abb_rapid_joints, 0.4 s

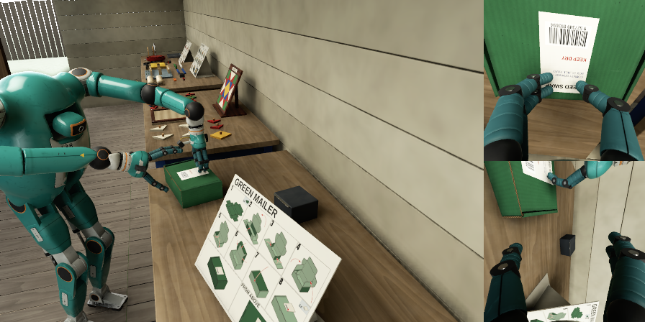R joints 75 65 -74 102 47 -13 39, 612 -93 974, 64 65 -41, 30 28 91, 126, tips 0 -76 146, 12 74 146, -12 74 146. L joints 88 29 -65 47 78 -88 -12, 617 135 878, 0 2 -100, -69 73 2, 34, tips 0 26 145, 12 -25 147, -12 -25 147. Torso joints 471. Base. Camera 1165 -1056 1500, -27 87 -42, 96 28 -3
T_ROB_R: MoveAbsJ [75.5,64.6,-74.3,101.7,47.3,-13.2,39.2], vmax, fine, tool0;
T_ROB_R: g_MoveTo 126.1;
T_ROB_R: Set_thumb [0.0,-75.8,145.6];
T_ROB_R: Set_index [11.5,74.4,146.4];
T_ROB_R: Set_middle [-11.5,74.5,146.5];
T_ROB_L: MoveAbsJ [87.8,29.3,-64.6,47.5,78.4,-88.5,-11.6], vmax, fine, tool0;
T_ROB_L: g_MoveTo 34.4;
T_ROB_L: Set_thumb [0.0,26.2,145.2];
T_ROB_L: Set_index [11.5,-25.2,146.6];
T_ROB_L: Set_middle [-11.5,-25.2,146.5];
Set_torso [470.8];
Set_base [0.0,0.0,0.0];

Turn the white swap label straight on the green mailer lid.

T_ROB_R: MoveAbsJ [75.2,64.1,-74.4,101.3,47.1,-13.2,39.2], vmax, fine, tool0;
T_ROB_R: g_MoveTo 126.0;
T_ROB_R: Set_thumb [0.0,-74.9,145.7];
T_ROB_R: Set_index [11.5,74.3,146.4];
T_ROB_R: Set_middle [-11.5,74.4,146.6];
T_ROB_L: MoveAbsJ [86.7,30.5,-66.4,56.2,79.3,-88.2,-4.4], vmax, fine, tool0;
T_ROB_L: g_MoveTo 34.0;
T_ROB_L: Set_thumb [0.0,26.9,145.4];
T_ROB_L: Set_index [11.5,-25.4,146.7];
T_ROB_L: Set_middle [-11.5,-24.3,146.6];
Set_torso [471.8];
